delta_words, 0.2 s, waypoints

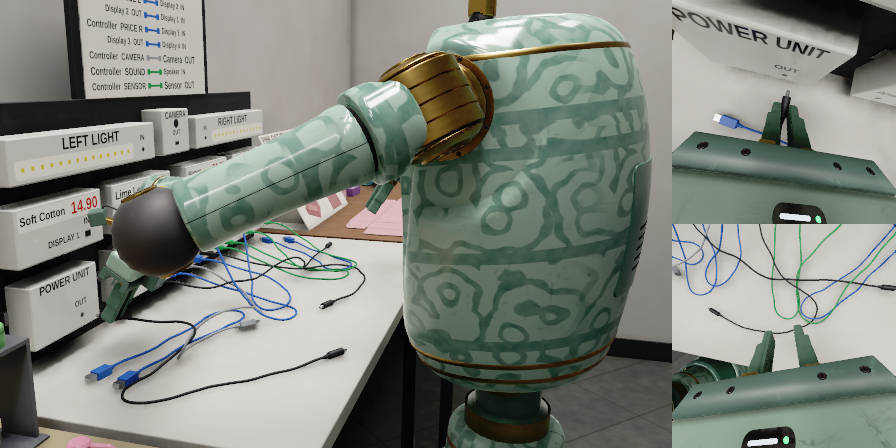R 80 267 1384, -52 85 -4, -9 -1 100, 28. L -346 358 971, -49 86 13, 27 0 96, 11. Base. Camera 425, 0 22 98, 100 0 0

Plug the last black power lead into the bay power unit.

R right 0 L right 1 tipaway 0 close 11 B500500500
